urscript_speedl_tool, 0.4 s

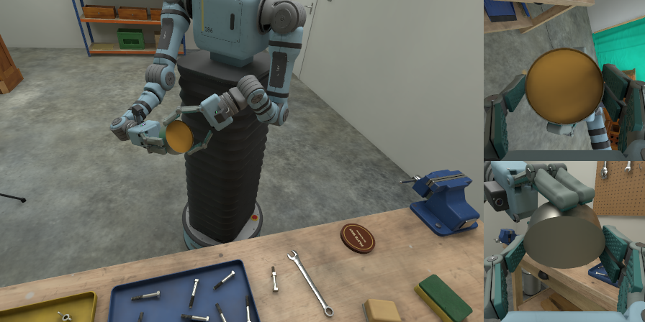R -154 402 577, 83 -25 -49, -52 -4 -86, 90. L -138 390 570, -80 51 -32, -57 -80 16, 91. Camera 606, 5 63 78, 100 -8 0

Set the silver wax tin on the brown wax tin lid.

speedl(in_tool([0.000, -0.002, 0.000, 0.00, 0.00, 0.00]), a=5) # right
rq_move(1) # right
speedl(in_tool([0.000, 0.000, 0.000, 0.00, 0.00, 0.00]), a=5) # left
rq_move(90) # left
